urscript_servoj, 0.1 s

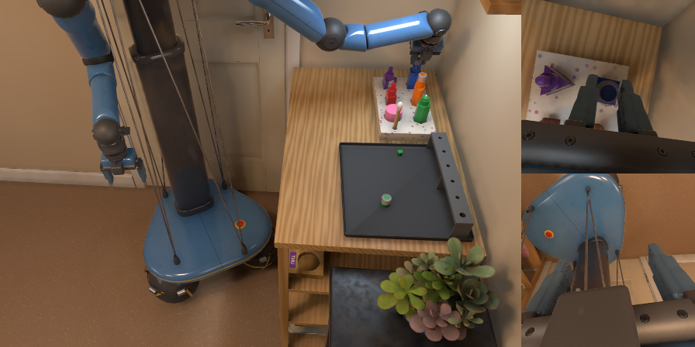R joints 8 -42 128 0 -94 12, 147 -225 807, -14 2 -99, -35 -94 3, 94. L joints 68 43 57 -29 -95 -102, 202 821 966, -43 24 -87, 49 87 0, 27. Torso joints 717. Base. Camera 1224 -178 1821, -65 25 -72, 40 92 -5
servoj([0.1396, -0.7333, 2.2362, 0.0013, -1.6428, 0.2172]) # right
rq_move(0) # right
servoj([1.1945, 0.7534, 0.9906, -0.5126, -1.6588, -1.7753]) # left
rq_move(182) # left
set_torso([0.717])
set_base([0.000, 0.000, 0.0000])

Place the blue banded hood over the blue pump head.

servoj([1.1947, 0.7518, 0.9905, -0.5121, -1.6565, -1.7746]) # left
rq_move(152) # left
set_base([0.000, 0.000, 0.0001])
